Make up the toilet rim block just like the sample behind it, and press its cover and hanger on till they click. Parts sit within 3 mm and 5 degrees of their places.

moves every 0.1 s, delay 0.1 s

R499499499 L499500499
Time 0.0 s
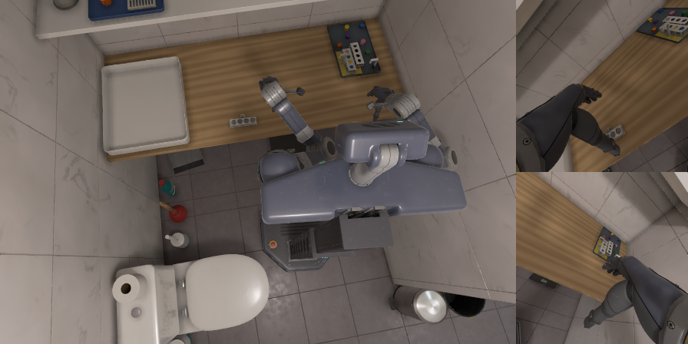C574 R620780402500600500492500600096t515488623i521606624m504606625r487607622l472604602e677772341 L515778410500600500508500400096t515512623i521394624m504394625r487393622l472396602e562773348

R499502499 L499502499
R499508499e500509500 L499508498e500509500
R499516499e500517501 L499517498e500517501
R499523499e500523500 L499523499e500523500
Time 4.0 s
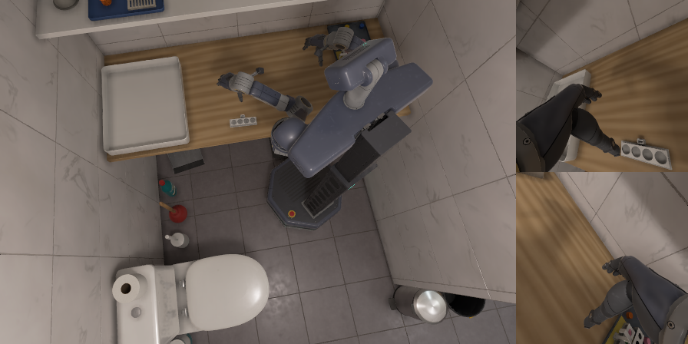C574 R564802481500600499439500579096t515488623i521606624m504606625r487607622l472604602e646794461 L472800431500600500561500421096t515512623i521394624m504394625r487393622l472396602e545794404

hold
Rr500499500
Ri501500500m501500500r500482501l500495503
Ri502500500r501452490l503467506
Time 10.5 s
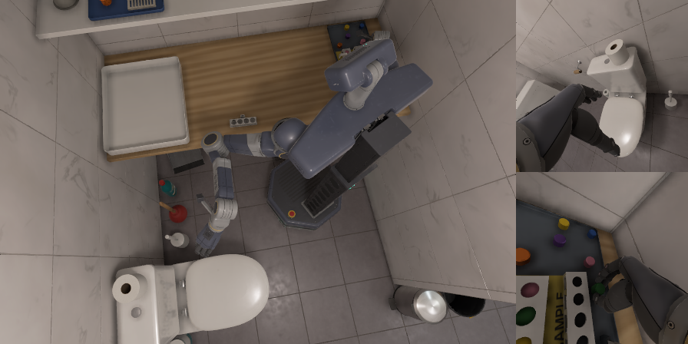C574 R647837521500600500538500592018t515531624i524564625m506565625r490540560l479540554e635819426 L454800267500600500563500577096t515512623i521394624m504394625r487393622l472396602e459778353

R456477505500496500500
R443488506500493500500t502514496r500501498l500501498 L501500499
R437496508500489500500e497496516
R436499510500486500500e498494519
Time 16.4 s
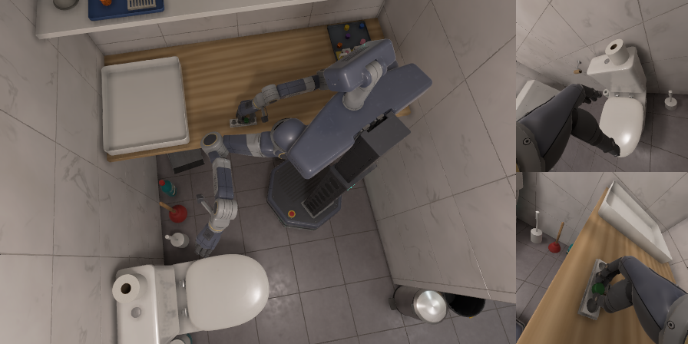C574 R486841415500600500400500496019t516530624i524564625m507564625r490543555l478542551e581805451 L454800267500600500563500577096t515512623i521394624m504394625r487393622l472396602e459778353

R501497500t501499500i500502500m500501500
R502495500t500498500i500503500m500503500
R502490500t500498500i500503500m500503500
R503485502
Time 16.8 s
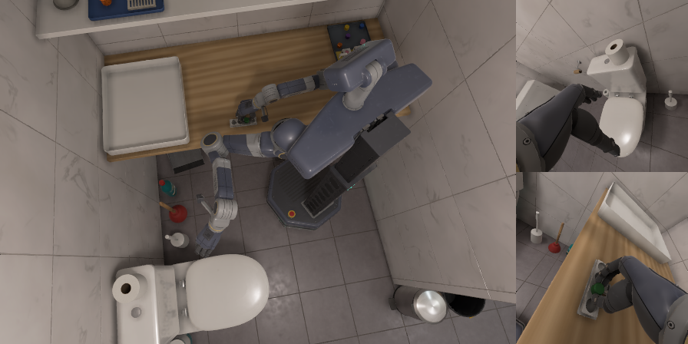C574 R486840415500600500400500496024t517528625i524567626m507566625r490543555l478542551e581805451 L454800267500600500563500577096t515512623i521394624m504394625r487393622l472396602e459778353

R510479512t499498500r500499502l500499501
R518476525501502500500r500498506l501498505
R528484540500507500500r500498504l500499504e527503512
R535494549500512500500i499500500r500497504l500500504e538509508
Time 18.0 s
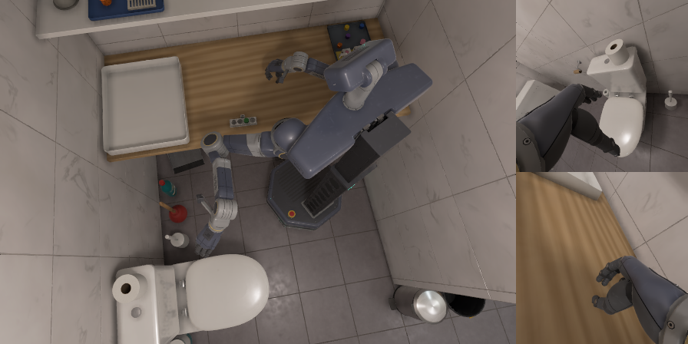C574 R521830470500600500420500560027t515526625i523568626m507568626r490540565l478539559e612813451 L454800267500600500563500577096t515512623i521394624m504394625r487393622l472396602e459778353

R540500551501525500500e514502495
R541500550501525499500e512500499
R543499549500525499500e510499499
R545499547500525500500e509499500
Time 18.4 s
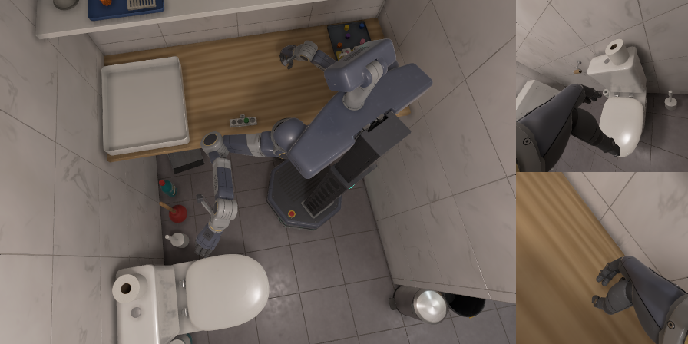C574 R538830492501600500448501586027t515526625i523568626m507568626r490540566l478539560e618814449 L454800267500600500563500577096t515512623i521394624m504394625r487393622l472396602e459778353

R546500546501525500500e508498501
R547500544501525500500e507497503
R549499542500525500500e507496505
R550500541500525499500e506495508
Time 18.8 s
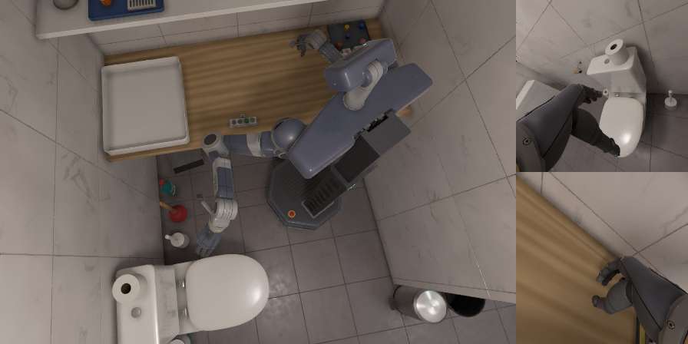C574 R557830513500600500484500599027t515526625i523568626m507568626r490540566l478539560e622813449 L454800267500600500563500577096t515512623i521394624m504394625r487393622l472396602e459778353

R551500540501525499500e506493509
R551500538501525500500e506492510
R553499537500525500500
R553499537500525500500
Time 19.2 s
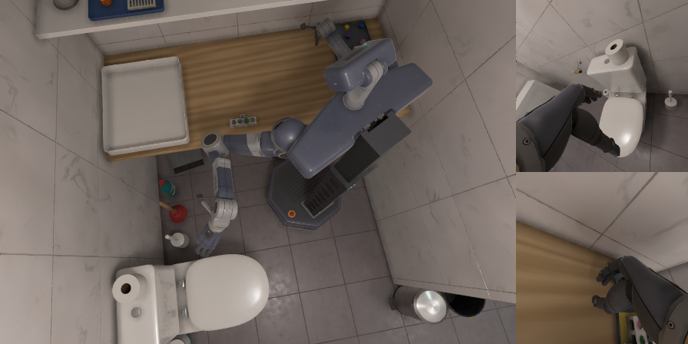C574 R579831530500600500522500598027t515526625i523568626m507568626r490540566l478539560e624811452 L454800267500600500563500577096t515512623i521394624m504394625r487393622l472396602e459778353

R553499537501524500500
R553499536501523499500e505484519
R553499536500520499500e506480521
R551500536500516500500e505479520
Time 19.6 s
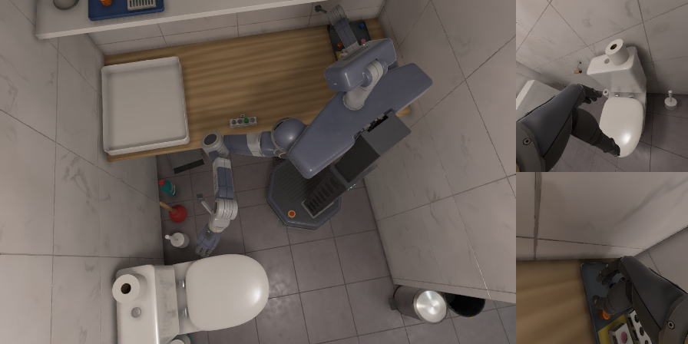C574 R602830547501600499555500584027t515526625i523568626m507568626r490540566l478539560e626805459 L454800267500600500563500577096t515512623i521394624m504394625r487393622l472396602e459778353

R545504533501511500500e505481517
R538507528501506500500
R526509519
R514509510
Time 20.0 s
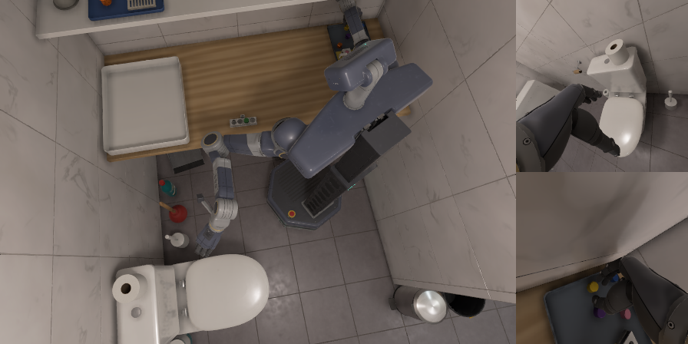C574 R620832561500600499566501575027t515526625i523568626m507568626r490540566l478539560e628797467 L454800267500600500563500577096t515512623i521394624m504394625r487393622l472396602e459778353

R505506503
R501502501
hold
hold
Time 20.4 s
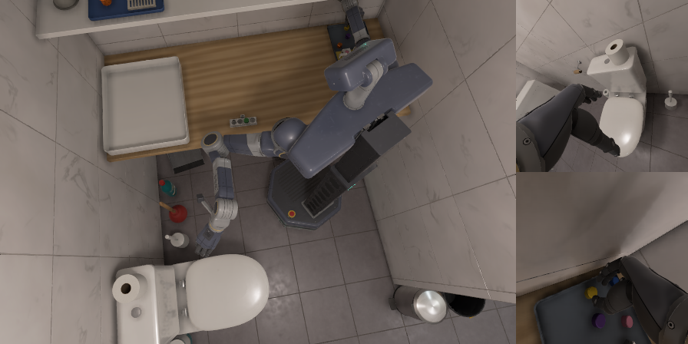C574 R622835563500600499566500575027t515526625i523568626m507568626r490540566l478539560e628795468 L454800267500600500563500577096t515512623i521394624m504394625r487393622l472396602e459778353

R500499499
hold
R500504499
R500511498
R499515498
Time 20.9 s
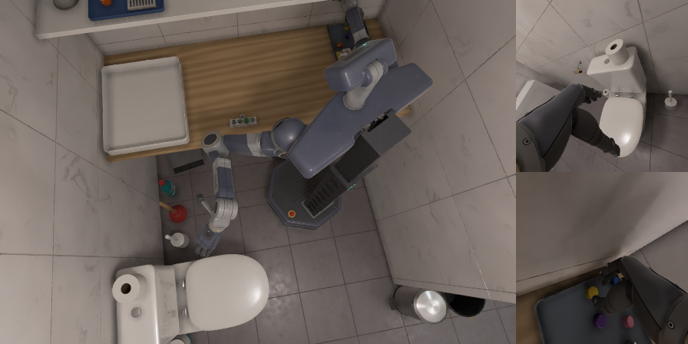C574 R622836563500600500566500575027t515526625i523568626m507568626r490540566l478539560e628796468 L454800267500600500563500577096t515512623i521394624m504394625r487393622l472396602e459778353

R499515499
R500511499
hold
R501500499501500500500
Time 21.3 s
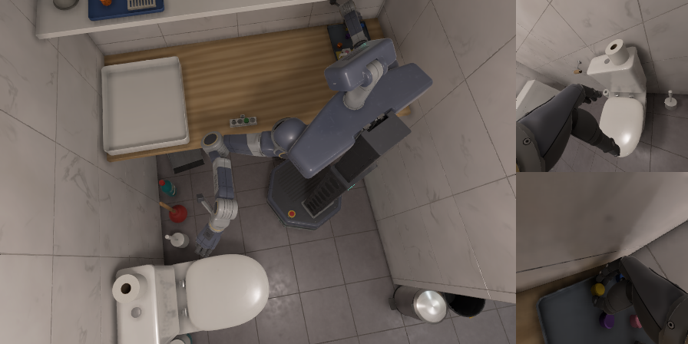C574 R622842562500600499566500575027t515526625i523568626m507568626r490540566l478539560e627797467 L454800267500600500563500577096t515512623i521394624m504394625r487393622l472396602e459778353

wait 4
R500500499
hold
hold
hold
Rt500506500i500494500m500494500
hold
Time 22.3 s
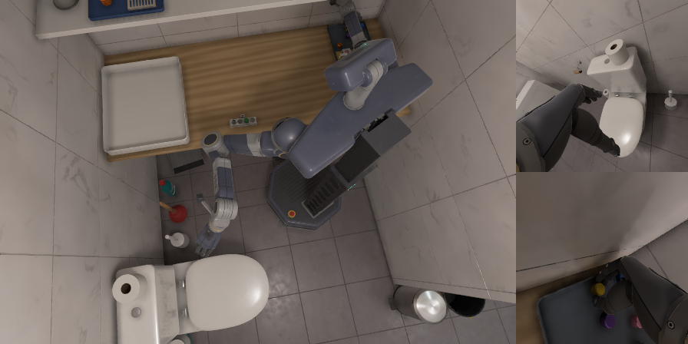C574 R622842562500600500566500575027t515526625i523568626m507568626r490540566l478539560e627798466 L454800267500600500563500577096t515512623i521394624m504394625r487393622l472396602e459778353

Rt500506500i500494500m500494500
Rt500504499i500498499m500498499
Rt501509497i500496498m499496497r500500499l501500499
Rt501515495i499494497m499493496r500500497l501500497
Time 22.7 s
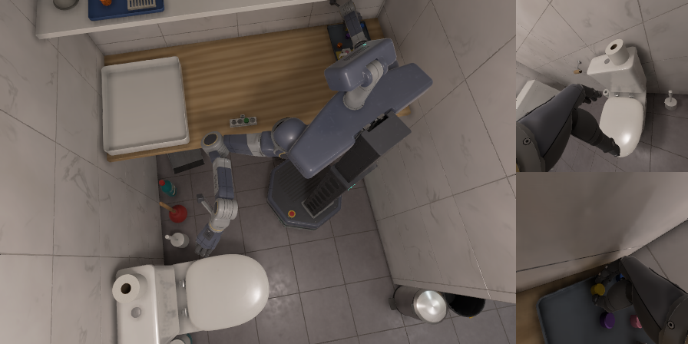C574 R622842562500600500566500575021t515528625i524564626m507564626r490540566l478539559e627798466 L454800267500600500563500577096t515512623i521394624m504394625r487393622l472396602e459778353

Rt501516495i499493498
Rr500500497l501500497
Rr500500497l501500497
Rt501514496
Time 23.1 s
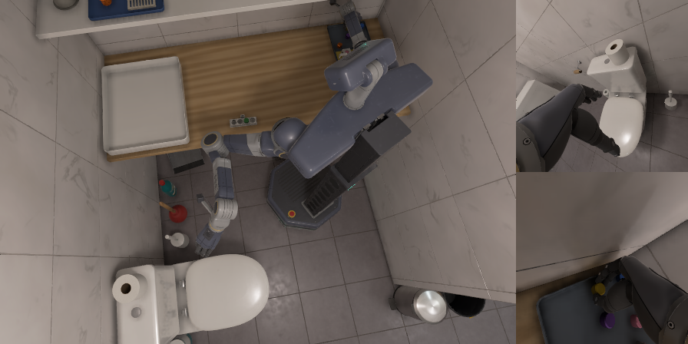C574 R622842562500600500566500575018t515530624i524564625m506564625r490540562l479539556e627798466 L454800267500600500563500577096t515512623i521394624m504394625r487393622l472396602e459778353

Rr500500497l500500498
R500495499r500500497l500500498
R500488499
R495479494
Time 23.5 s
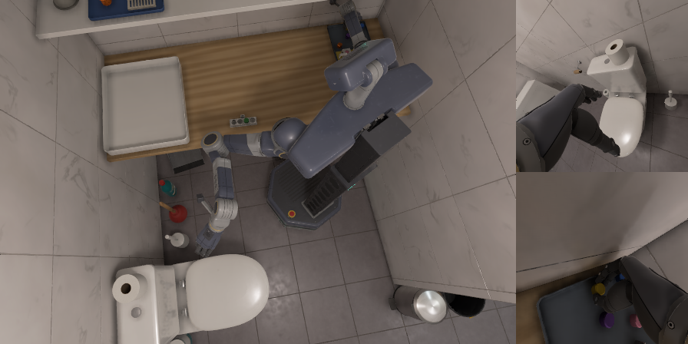C574 R621841562500600500566500575019t515530624i524564625m506564625r491540559l479539553e627798466 L454800267500600500563500577096t515512623i521394624m504394625r487393622l472396602e459778353

R485472485500499500500r499501498l500501499
R472476473500497500500
R461487462499494500500e498517484
R454495456499491500500r500502499l500501499e497520480
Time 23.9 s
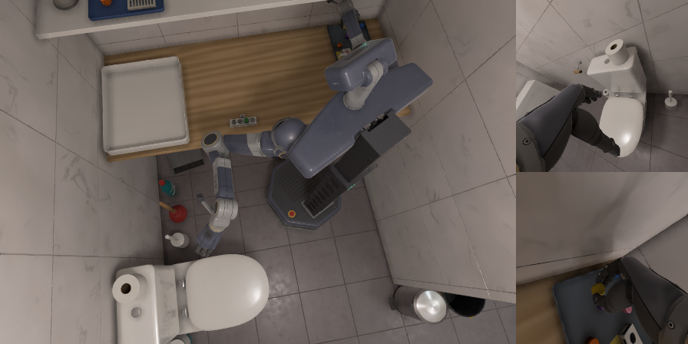C574 R613831554500600501564499577019t515530624i524564625m506564625r490541557l479540552e627800464 L454800267500600500563500577096t515512623i521394624m504394625r487393622l472396602e459778353

R452499454499487500500e495520478
R451500454499485500500e493518478
R451500455500484500500e492516480
R451501455500484500500e492514482
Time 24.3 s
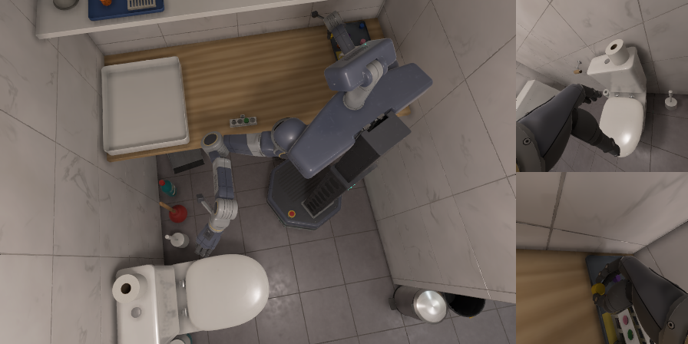C574 R592830534500600500548499588019t515530624i524564625m506564625r490542556l478541551e626808455 L454800267500600500563500577096t515512623i521394624m504394625r487393622l472396602e459778353

R452501455499484500500e491512485
R452500455499484500500e490509487
R453500454499485500500e489507490
R453500454499485501500e489506492
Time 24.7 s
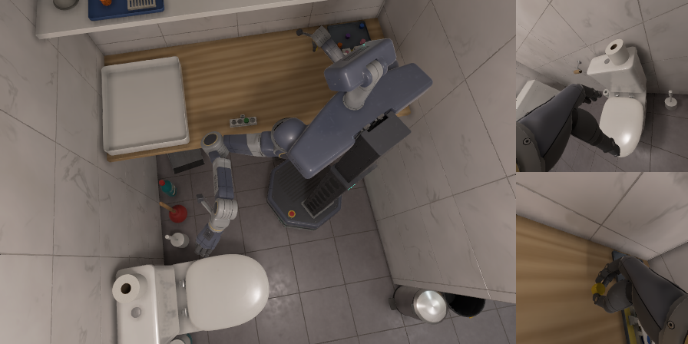C574 R571830515501600501525499597018t515530624i524564625m506564625r490542556l478541551e622814448 L454800267500600500563500577096t515512623i521394624m504394625r487393622l472396602e459778353

R453500454499484501500e488505495
R454500454500484500500e487502498
R455500454500484500500e485500501
R455500454499484500500e483499504
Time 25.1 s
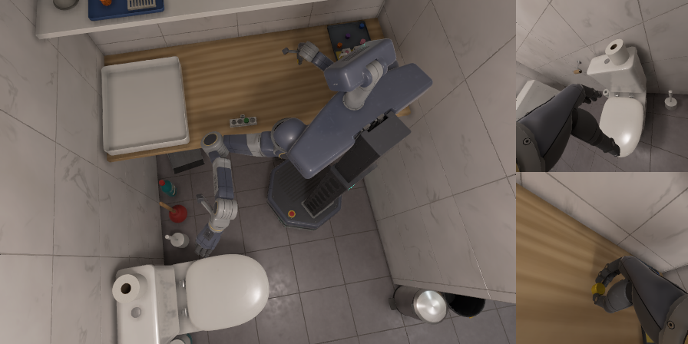C574 R550831494501600501502499600018t515530624i524564625m506564625r490542556l478541551e617816445 L454800267500600500563500577096t515512623i521394624m504394625r487393622l472396602e459778353

R455500454499484500500e480498506
R456499453500485501500e477496508
R457499452500485501500e475494508
R457499452499484501500e471493508
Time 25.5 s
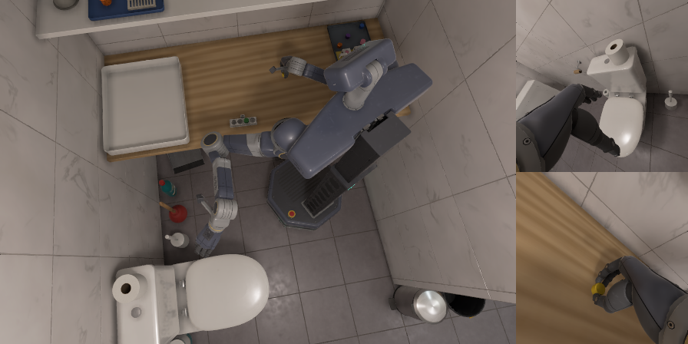C574 R531831473501600501479499598018t515530624i524564625m506564625r490542556l478541551e608815447 L454800267500600500563500577096t515512623i521394624m504394625r487393622l472396602e459778353

R456500452499484500500e468491506
R457500452499484500500e465490504
R457499452500484501500e464489502
R458499452500485501500e462488499
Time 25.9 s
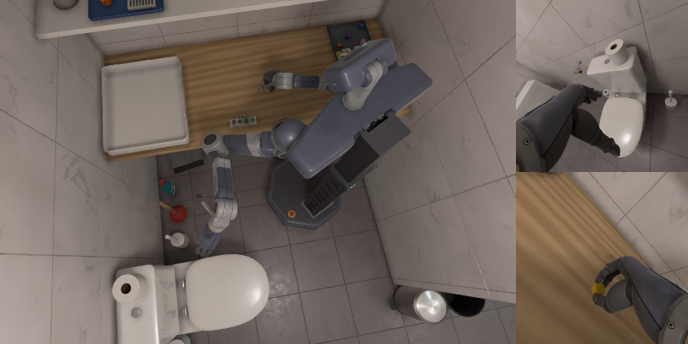C574 R511831452501600500456500590018t515530624i524564625m506564625r490542556l478541551e594811450 L454800267500600500563500577096t515512623i521394624m504394625r487393622l472396602e459778353

R458499452499485501500e461485495
R457499452499486501500e459484491
R457499452500488501500e458483486
R460501454500491501500e460483482
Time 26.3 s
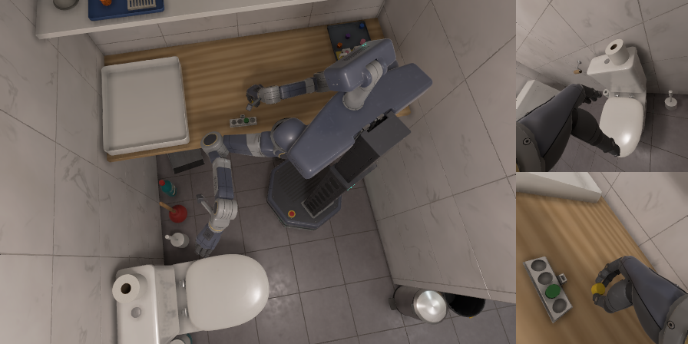C574 R492831431501600500438500578018t515530624i524564625m506564625r490542556l478541551e577805448 L454800267500600500563500577096t515512623i521394624m504394625r487393622l472396602e459778353

R465505460500495501500t500514496i498492498m500493498r500501499l500501500e465484479
R473508470499498501500
R484510482
R494508492
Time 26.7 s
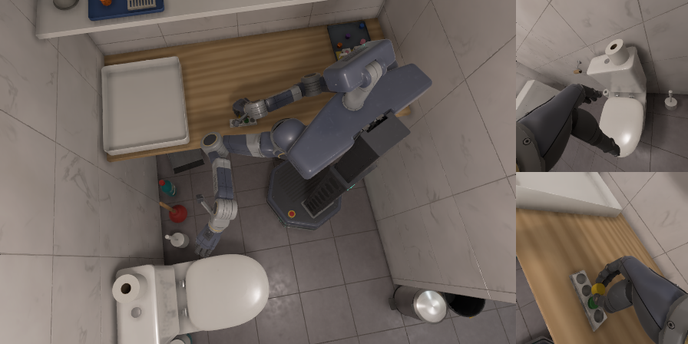C574 R478833415501600500432501574019t515530624i523563625m506564625r490543556l478542551e562798439 L454800267500600500563500577096t515512623i521394624m504394625r487393622l472396602e459778353

R499503498
hold
hold
hold
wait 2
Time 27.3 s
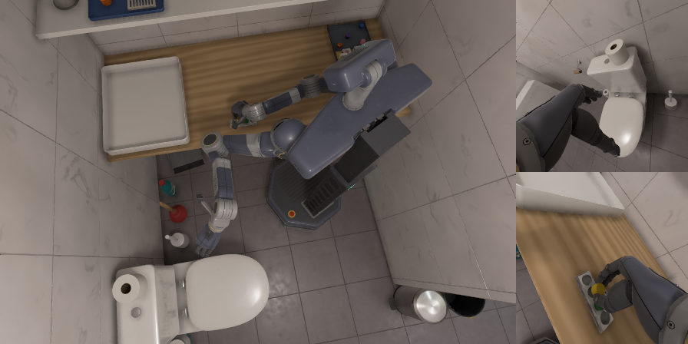C574 R477835413500600499433500574019t515530624i523563625m506564626r490543556l478542551e560798437 L454800267500600500563500577096t515512623i521394624m504394625r487393622l472396602e459778353

R502499501
hold
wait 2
R501504501501500500500
R502508501
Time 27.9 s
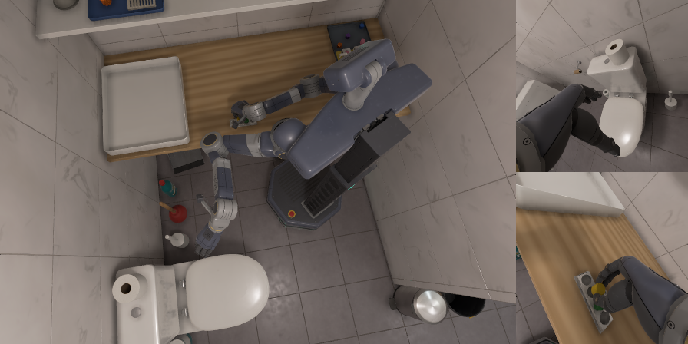C574 R477835414500600499433500574019t515530624i523563625m506564626r490543556l478542551e561798437 L454800267500600500563500577096t515512623i521394624m504394625r487393622l472396602e459778353

R502509500
R502509500
R501508500
R501507500
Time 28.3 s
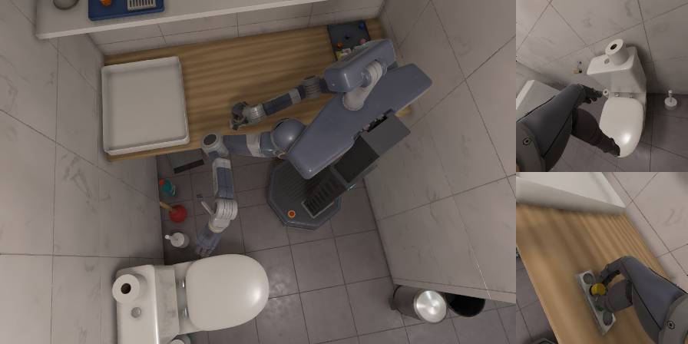C574 R477839414500600500433500574019t515530624i523563625m506564626r490543556l478542551e562799437 L454800267500600500563500577096t515512623i521394624m504394625r487393622l472396602e459778353

hold
hold
hold
Rt500507498i500496499m500496499
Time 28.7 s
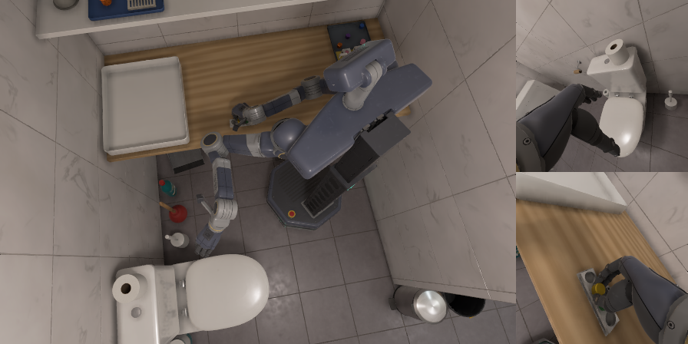C574 R477841414500600500433500574019t514530624i523563625m506564626r490543556l478542551e562800436 L454800267500600500563500577096t515512623i521394624m504394625r487393622l472396602e459778353

R501498500t500501500i500499500m500499500
R501497500t500499500i500502500m500501500
R502495500t500498500i499503500m500503500
R502490500t500497500i500504500m500504500
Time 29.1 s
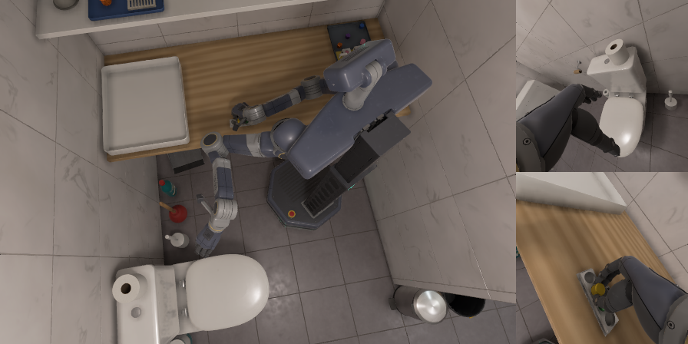C574 R477840414500600500432500574022t514528625i523565626m506565626r490543556l478542551e562800436 L454800267500600500563500577096t515512623i521394624m504394625r487393622l472396602e459778353

R503485502
R510479511i500501500r500499502l500499501
R520477523r500497503l501498505e512501519
R530484536500501500500t501500500m500499500r500498506l500499503e525507525
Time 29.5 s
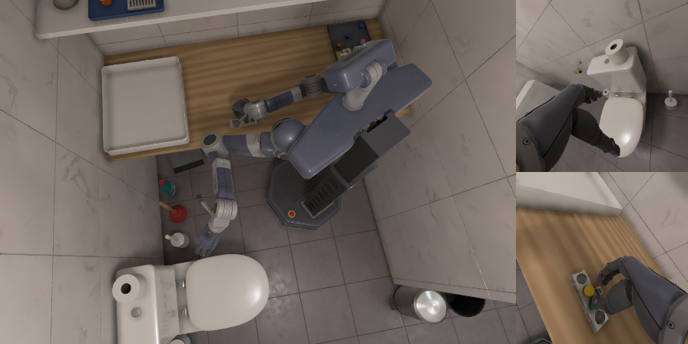C574 R480833417500600500433500574028t514526625i523568626m506569626r490542557l478541552e562799438 L454800267500600500563500577096t515512623i521394624m504394625r487393622l472396602e459778353

R537493546500502500500r500499504l501499505e536513524
R540498550500504499500i501500500m500499499l501499504e542516520
R540500550500505499500r500500502e542515515
R538500550500505500500r500500502l500499502e542513511
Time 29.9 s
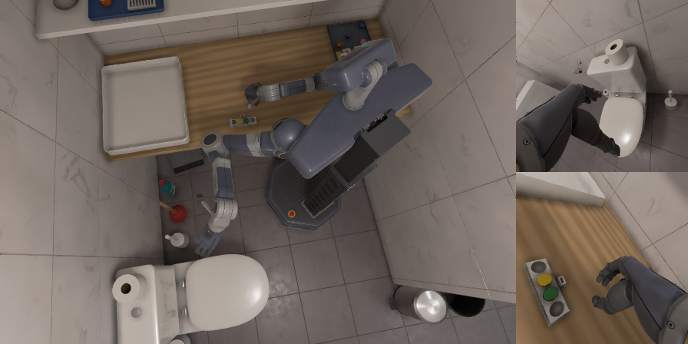C574 R495830438500600500436500577027t515526625i524568626m506568625r490541562l479540558e577804449 L454800267500600500563500577096t515512623i521394624m504394625r487393622l472396602e459778353

R538500550500505500500r500500502e541511508
R538500551501506499500r500500502l500500501e539510504
R538499551501506500500r500500502e537509501
R539499550500505500500r500500502e536507499
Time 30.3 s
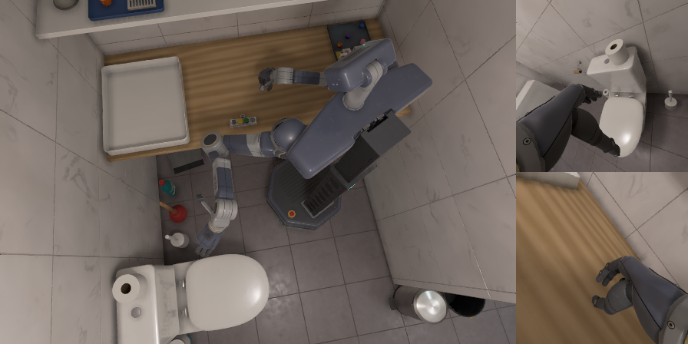C574 R511830460500600500442500582027t515526625i524568626m506568625r490540564l478539559e596810452 L454800267500600500563500577096t515512623i521394624m504394625r487393622l472396602e459778353

R540500550500505500500e533506496
R541500549500506500500e530505494
R542500547500506500500e527504494
R544499547501506500500e525502494
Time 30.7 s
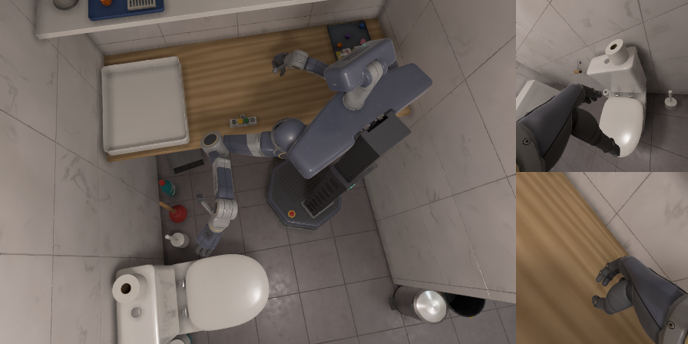C574 R528830482500600500449500586027t515526625i524568626m506568625r490540566l479539559e611813451 L454800267500600500563500577096t515512623i521394624m504394625r487393622l472396602e459778353

R545499546500506500500
R546499544500506500500
R547500542500506500500
R549500541500505500500e519498497
